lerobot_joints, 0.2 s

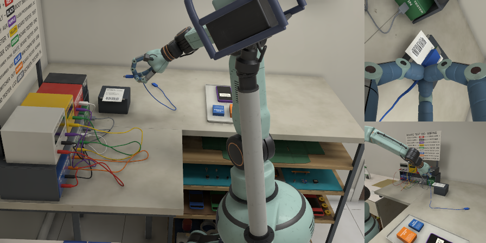R joints 43 -7 116 69 49 -32, 455 -184 1042, 75 15 -64, 48 -80 36, 0, tips 0 -9 133, 5 3 132, -7 5 134. Torso joints 114. Base. Camera -117 1117 1683, 24 -83 -51, -95 -31 6
{"j1.pos": 42.6, "j2.pos": -7.4, "j3.pos": 115.9, "j4.pos": 68.5, "j5.pos": 48.9, "j6.pos": -31.7, "grip.pos": 0, "thumb_x.pos": 0.0, "thumb_y.pos": -9.0, "thumb_z.pos": 133.5, "index_x.pos": 4.9, "index_y.pos": 2.6, "index_z.pos": 132.2, "middle_x.pos": -7.4, "middle_y.pos": 4.8, "middle_z.pos": 133.8, "t1.pos": 114.4, "forward.pos": 0.0, "left.pos": 0.0, "turn_left.pos": 0.0}

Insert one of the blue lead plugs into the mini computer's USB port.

{"j1.pos": 35.7, "j2.pos": -7.7, "j3.pos": 118.3, "j4.pos": 73.8, "j5.pos": 43.7, "j6.pos": -35.9, "grip.pos": 0, "thumb_x.pos": 0.0, "thumb_y.pos": 1.9, "thumb_z.pos": 125.4, "index_x.pos": -7.1, "index_y.pos": -4.4, "index_z.pos": 122.0, "middle_x.pos": 6.6, "middle_y.pos": -4.2, "middle_z.pos": 121.6, "t1.pos": 114.4, "forward.pos": 0.1, "left.pos": 0.0, "turn_left.pos": 0.0}
